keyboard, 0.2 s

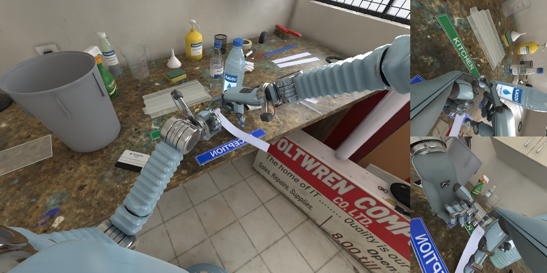R 76 436 482, -4 100 3, -79 -5 61, 73, tips 16 23 127, 16 156 128, 6 68 82, -10 63 71, -21 60 63. L 54 399 465, 83 -14 54, 21 -82 -53, 0, tips 34 -119 86, 32 -166 127, 6 -63 69, -9 -58 63, -21 -58 57. Head 17 49. Camera 1435, 0 75 66, 100 0 0

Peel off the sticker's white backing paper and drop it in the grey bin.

R> x2 L> a1 f1 w1
